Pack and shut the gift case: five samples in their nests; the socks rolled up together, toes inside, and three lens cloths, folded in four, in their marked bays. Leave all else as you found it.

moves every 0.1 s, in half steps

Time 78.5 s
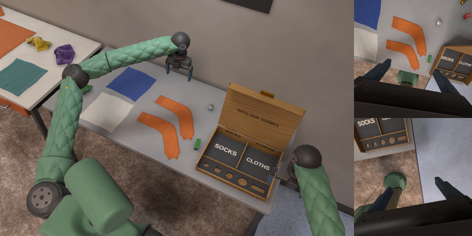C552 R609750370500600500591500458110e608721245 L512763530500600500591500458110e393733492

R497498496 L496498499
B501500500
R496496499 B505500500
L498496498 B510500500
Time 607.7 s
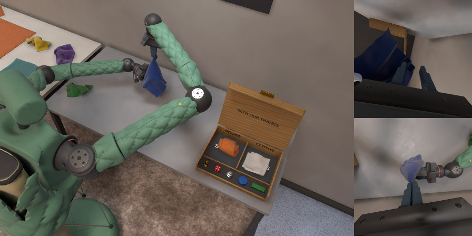C552 R478769577500600500406500534002e530733463 L484818584590510458542500591035e310814580

R496496499500496500500 L459496517500502500496e479506498
R498496498500494500500 L449498521e473508497
R498496498500494500500 L447496521e473510497
R498496498500494500500 L447496521500502500500e471510496
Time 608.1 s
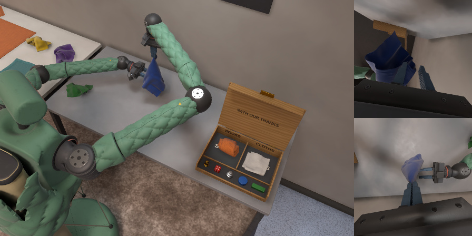C552 R478769577500600500405500530002e530733463 L473818589590510458543500590031e302814581

R498496498500490500500 L449496519e475508497
R498496498500480498500 L456496515500504500500
R498498498500470498500 L468496511500504500497
R496498499500464500500e493510518 L475496507500504500500
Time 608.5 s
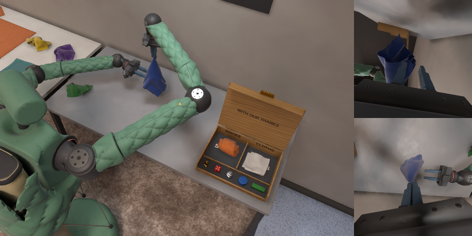C552 R478769577500600500401500514002e530734463 L465818592589510455545500589028e295814580

R498498498500462500500 L477496507
R498496498500464500500 L478494504500504498500
R497496496500464500500 L478494504500504498500
R498496498500464500500 L480496502500504500500
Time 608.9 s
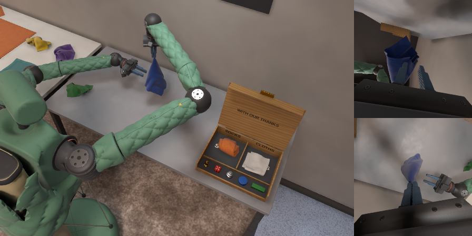C552 R478769577500600500400500491002e530735463 L462817593588510453547500588028e292815580

R498496498500462500500 L482496502502504500500
R496496499500462500500 L484494501502504500500
R496496499500464500500e493506516 L486496501500504500500
R498496498500464500500 L488496500
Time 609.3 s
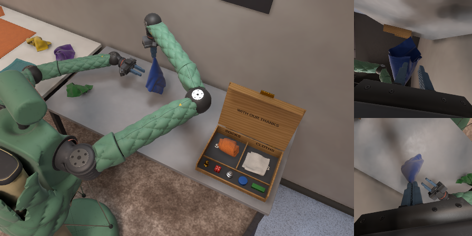C552 R478769577500600500408500462002e530736464 L458817594586510451549500587028e291814580

R498496498500464500500 L488496500500502500500
R498498498500462500500 L489494498500504500500
R498498498500464500500 L491496498
R498498498500464500500 L495496497500502500500
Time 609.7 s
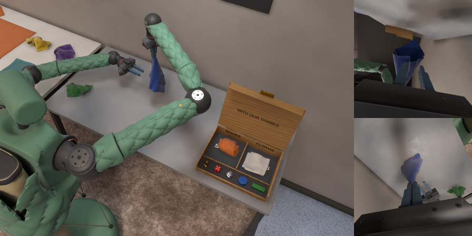C552 R478769577500600500421500439002e530737464 L457817594586510449551500586028e290814580

R497496496500464500500 L495496497500502500500
R497496496500462500500 L497496495500504500500
R498496498500462500500 L497498495500504500497
R498496498500464500500 L497496495
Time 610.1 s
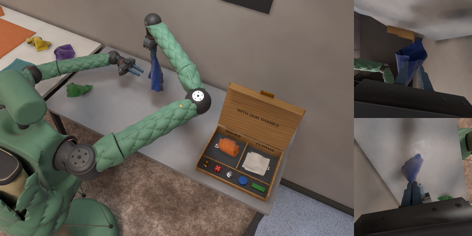C552 R478769577500600500440500420002e530739465 L456817594584510447553500585025e290814580

R498496498500464500500e495506513 L497496496500502500500
R498496498500464500500 L497496496
R498496498500462500500 L497496496500504500500
R498498498500462500500 L495498497
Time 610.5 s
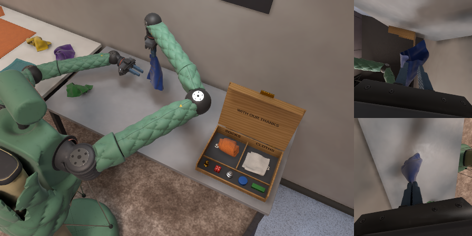C552 R478769577500600499464499407002e530739465 L456817593583510446555500584025e291814580

R498498498502464500500 L497496496
R498498498500464500500 L497498496500502500500
R497496496500464500500 L497496496
R498496498500464500500 L497496496
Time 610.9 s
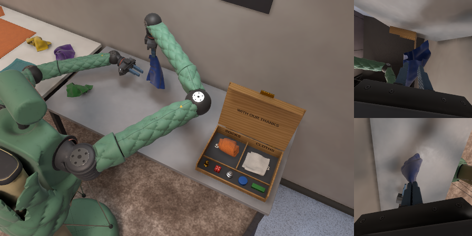C552 R478769577500600500489500401002e530740465 L456817593583510445556501583025e291814580

R498496498500464500500 L495496497502502500500
R498496498500466500500
R498496498500470500500 L497498496500502500500
R498498498500476500500e494504511
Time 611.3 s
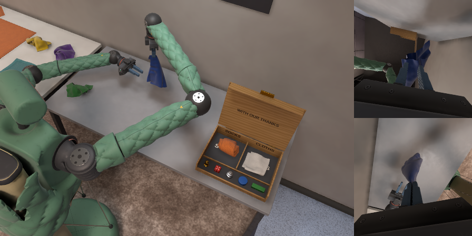C552 R478769577500600500513500401002e531742466 L456817592582510444557500582025e291814580

R497498496500484500500
R497496496500492500500
hold
L498496498
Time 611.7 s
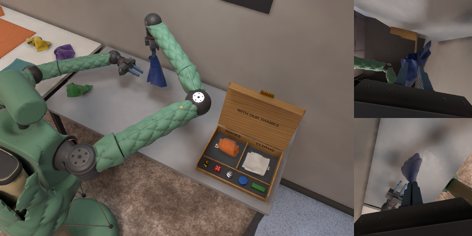C552 R478769577500600500518500402002e530741465 L456817592582510444557500582025e291814580

hold
hold
hold
hold
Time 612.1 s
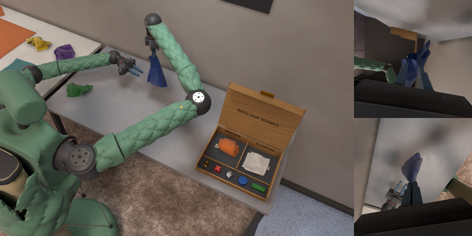C552 R478769577500600500518500402002e530741465 L456817592582510444557500582025e291814580

hold
hold
hold
hold
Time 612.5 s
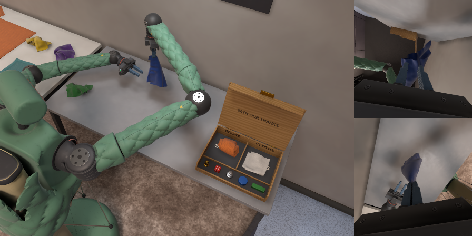C552 R478769577500600500518500402002e530741465 L456817592582510444557500582025e291814580

hold
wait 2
L499498494500500498500
L501500487499498496500
L503502477497496495500
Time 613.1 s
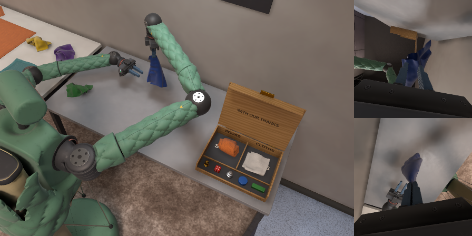C552 R478769577500600500518500402002e530741465 L456817591583509444556500583025e291815580

L506504470496494493500
L508506468494492493500
L510506467494492493500
L512504467494492493500e510530488
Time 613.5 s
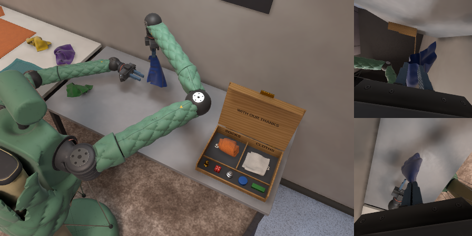C552 R478769577500600500518500402002e530741465 L458819584586503448552500586025e290821577

L516502468496494493500
L521502471
L527500474
L530496477
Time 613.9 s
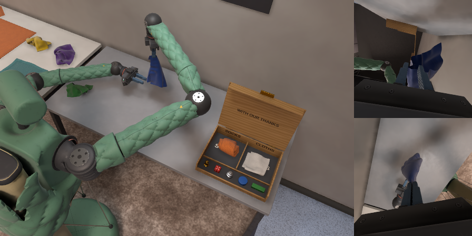C552 R478769577500600500518500402002e530741465 L463820579587500450550500587025e292825576

L532496479
L530496479
L530496479
L527496482
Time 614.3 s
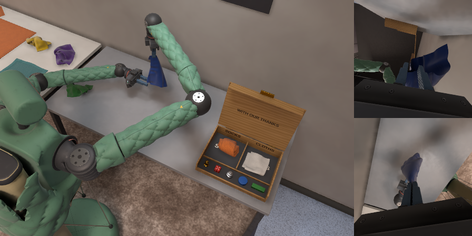C552 R478769577500600500518500402002e530741465 L470820575587500450550500587025e298825576

L525496483
L520498486
L518498486
L514496491
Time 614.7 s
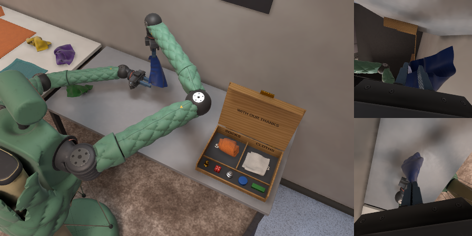C552 R478769577500600500518500402002e530741465 L474820572587500450550500587025e302826576

L512496491
L509496492
L505496493
hold
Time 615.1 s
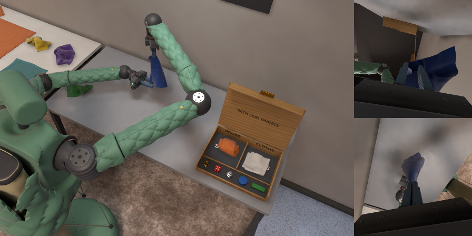C552 R478769577500600500518500402002e530741465 L477820571587500450550500587025e305826576

hold
hold
hold
hold
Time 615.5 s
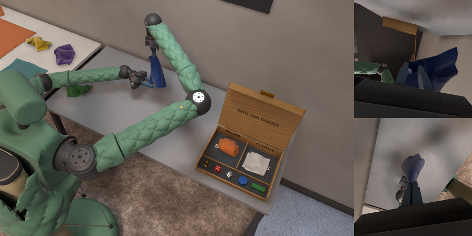C552 R478769577500600500518500402002e530741465 L477820571587500450550500587025e305826576

hold
hold
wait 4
L498500498
L498502498
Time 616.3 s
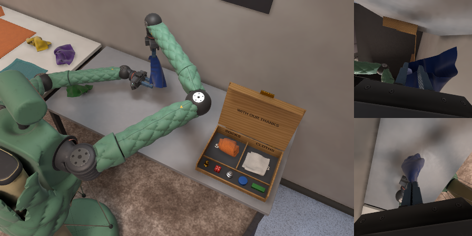C552 R478769577500600500518500402002e530741465 L477820571587500450550500587025e305826576

L497506496e509508496
L495508497e509508496
L495508497e507512494
L498506498e511512494
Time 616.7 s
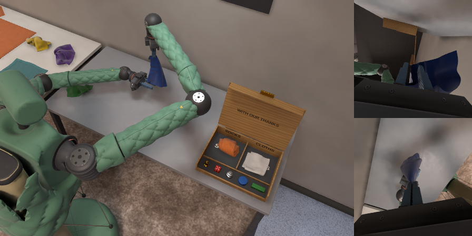C552 R478769577500600500518500402002e530741465 L477822571587500450550500587025e304826575

L498504498e511510496
hold
hold
L498496498
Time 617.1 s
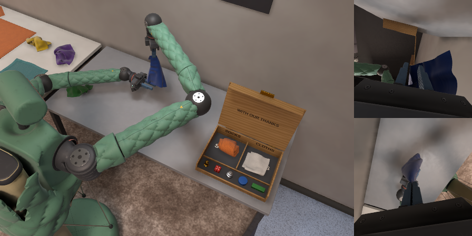C552 R478769577500600500518500402002e530741465 L477823571587500450550500587025e305827575

hold
hold
hold
hold
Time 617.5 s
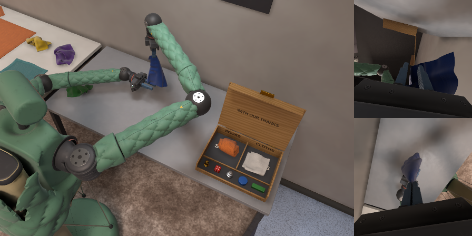C552 R478769577500600500518500402002e530741465 L477823571587500450550500587025e305827575

hold
hold
hold
hold
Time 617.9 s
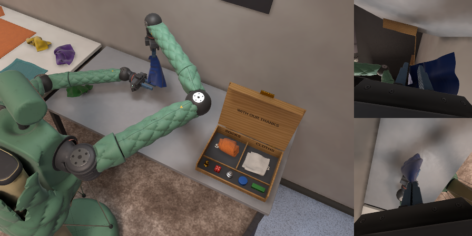C552 R478769577500600500518500402002e530741465 L477823571587500450550500587025e305827575

hold
hold
hold
hold
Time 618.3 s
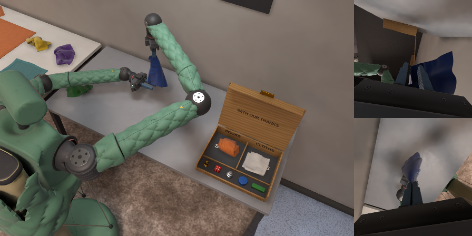C552 R478769577500600500518500402002e530741465 L477823571587500450550500587025e305827575

hold
hold
hold
hold
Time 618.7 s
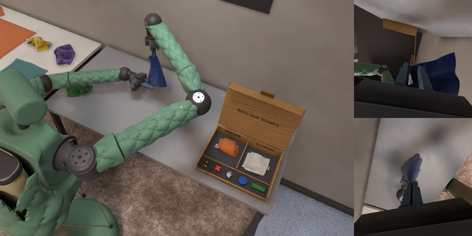C552 R478769577500600500518500402002e530741465 L477823571587500450550500587025e305827575

hold
hold
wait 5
L498494498
L498490498500500500496
